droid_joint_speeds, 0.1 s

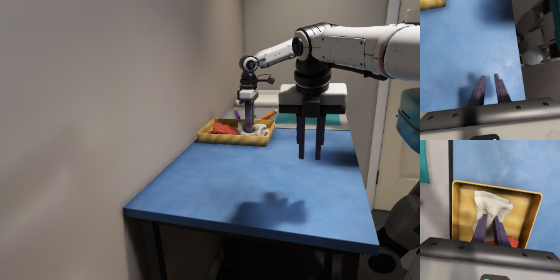R joints 94 27 -113 56 -74 75 28, 605 -260 31, 1 0 -100, 4 100 0, 18. L joints 97 64 -92 122 -76 80 -34, 374 203 133, -1 -26 -97, -100 2 0, 24. Torso joints 323. Base. Camera 379 882 416, 31 -89 -34, -95 -31 -7

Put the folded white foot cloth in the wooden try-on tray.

[-0.01, -0.03, -0.01, -0.02, -0.01, 0.01, 0.01, 0.55, 0.00, 0.00, 0.00, 0.00, 0.00, 0.00, 0.00, 0.81, 0.000, 0.000, 0.000, 0.00]
